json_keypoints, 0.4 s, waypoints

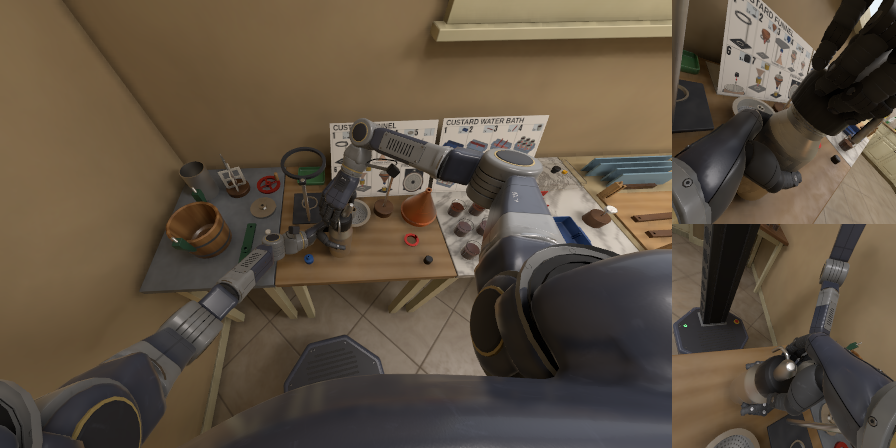R 477 -119 217, 0 0 -100, -63 78 0, 61, tips 16 11 125, 20 87 125, 3 86 125, -13 79 121, -28 81 109. L 469 -128 97, -41 -85 -33, -90 43 0, 72, tips 15 -8 124, 20 -100 126, 4 -90 126, -13 -92 122, -28 -94 107. Base. Head -13 57. Camera 103 -16 768, 53 -12 -84, -22 -98 0
{"right": {"points": [477.0, -118.4, 337.3, 502.7, -149.9, 217.4, 452.0, -87.1, 217.2], "thumb": [15.8, 10.9, 124.5], "index": [20.1, 87.0, 125.2], "middle": [3.2, 86.2, 124.9], "ring": [-12.6, 79.2, 121.4], "little": [-27.7, 80.6, 109.3]}, "left": {"points": [518.5, -26.2, 136.8, 428.3, -108.2, 96.5, 510.7, -148.0, 96.7], "thumb": [15.2, -8.3, 124.1], "index": [20.4, -100.0, 125.8], "middle": [4.0, -89.6, 125.7], "ring": [-12.8, -92.5, 121.8], "little": [-27.6, -94.2, 107.0]}, "base": [0.0, 0.0, 0.000], "head": [-0.221, 0.991]}

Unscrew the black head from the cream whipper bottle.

{"right": {"points": [475.9, -115.5, 335.7, 504.8, -132.0, 215.8, 447.6, -99.2, 215.6], "thumb": [19.1, 65.0, 104.5], "index": [19.8, 52.2, 118.3], "middle": [4.5, 66.8, 121.1], "ring": [-12.6, 79.4, 121.4]}, "left": {"points": [519.2, -27.0, 137.4, 435.6, -111.8, 96.5, 504.4, -145.2, 96.5], "thumb": [19.2, -62.7, 107.0], "index": [20.7, -80.1, 129.1], "middle": [3.9, -72.8, 122.9], "ring": [-11.7, -81.8, 121.8], "little": [-27.6, -94.4, 107.0]}, "base": [-0.1, 0.1, 0.000], "head": [-0.221, 0.988]}
